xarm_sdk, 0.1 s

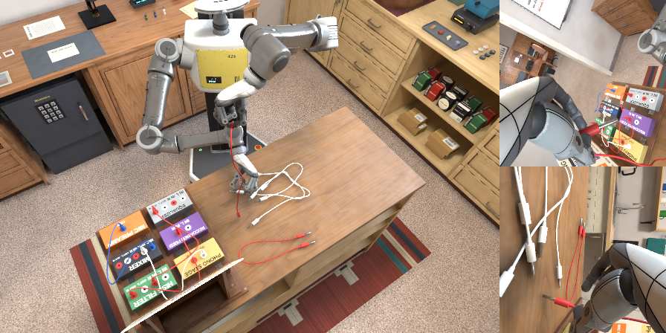R 651 45 95, 66 -39 -64, 50 86 -1, 12, tips 16 31 122, 18 71 124, 7 47 80, -11 43 71. L 673 20 518, 38 0 -92, -1 100 0, 0, tips 18 -38 122, 19 -61 123, 7 -49 67, -11 -46 60. Base. Camera 1325 20 1288, -55 5 -83, 6 100 2
right.set_servo_cartesian([650.6, 45.1, 95.2, -179.3, 50.0, 150.4])
right.set_gripper_position(100)
right.move_thumb(16.4, 30.6, 122.4)
right.move_index(17.7, 70.9, 123.7)
right.move_middle(6.8, 47.1, 80.3)
right.move_ring(-10.7, 43.4, 71.4)
left.set_servo_cartesian([673.0, 19.9, 517.6, -179.9, 22.4, -179.5])
left.set_gripper_position(3)
left.move_thumb(17.7, -38.4, 122.1)
left.move_index(19.3, -60.9, 123.4)
left.move_middle(6.8, -49.0, 67.4)
left.move_ring(-11.1, -46.3, 60.4)
base.move(0.0, 0.0, 0.0)

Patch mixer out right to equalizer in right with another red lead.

right.set_servo_cartesian([690.1, 46.5, 69.8, -179.1, 44.9, 148.0])
right.set_gripper_position(101)
right.move_thumb(16.0, 30.4, 122.4)
right.move_index(17.6, 70.9, 123.6)
right.move_middle(6.7, 46.7, 79.8)
right.move_ring(-10.6, 43.4, 71.5)
left.set_servo_cartesian([672.9, 19.9, 517.9, -179.9, 22.4, -179.5])
left.set_gripper_position(0)
left.move_thumb(11.7, -57.5, 113.2)
left.move_index(22.2, -45.5, 115.3)
left.move_middle(6.8, -48.6, 67.7)
left.move_ring(-11.1, -45.8, 60.6)
base.move(0.2, -0.1, 0.0)
